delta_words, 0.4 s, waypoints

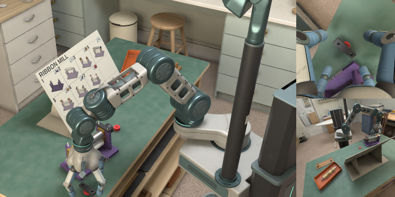R -185 1031 935, 0 100 0, -77 0 64, 104, tips 0 -61 157, 61 0 157, 0 61 157, -61 0 157. Base. Camera 1090, 1 59 81, 100 -2 0

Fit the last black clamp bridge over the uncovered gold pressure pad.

R down 20 ccw 1 close 23t500513500i488500500m500488500r512500500 B500500500
